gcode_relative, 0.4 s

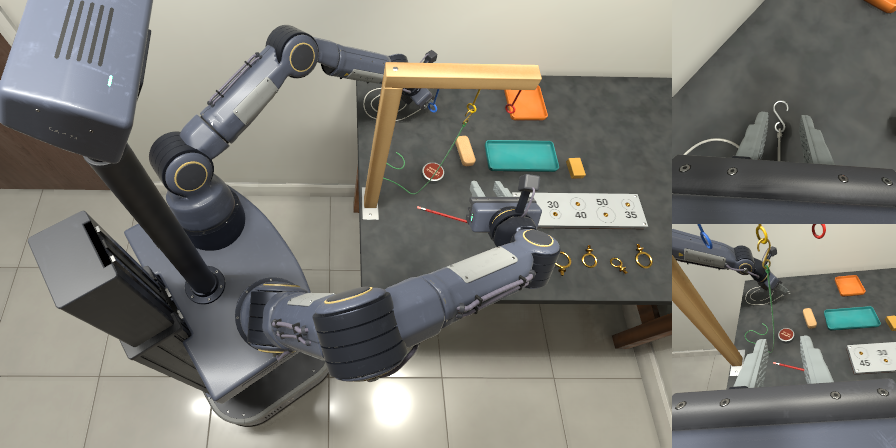R 513 -232 356, 48 70 -53, 83 -56 0, 34. L 779 176 49, 61 -4 -79, -6 -100 0, 34. Base. Camera 14 -424 1103, 26 35 -90, 82 -56 2

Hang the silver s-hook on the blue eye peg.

T1 G91 G1 X-0.5 Y-0.5 Z-0.1 A-0.2 B0.0 C-0.3 S34.5
T2 G91 G1 X1.2 Y-0.3 Z-0.6 A0.0 B0.2 C0.2 S33.8
